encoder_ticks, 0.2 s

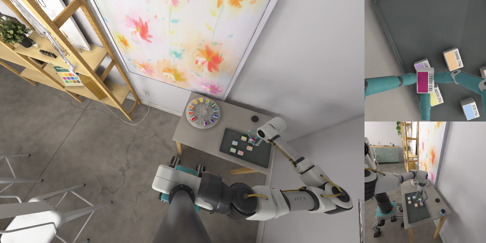R joints 67 74 -90 118 73 -74 -80, 454 -394 66, 0 0 -100, -59 80 0, 25, tips 0 -20 199, 17 10 199, -15 9 198. Torso joints 429. Base. Camera 35 6 1129, 34 12 -93, 31 -95 -1
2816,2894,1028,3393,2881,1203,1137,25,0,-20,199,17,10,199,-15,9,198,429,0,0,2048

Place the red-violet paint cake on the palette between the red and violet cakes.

2821,2830,1021,3428,2861,1178,1356,11,0,-13,197,9,4,196,-7,4,196,429,0,0,2048
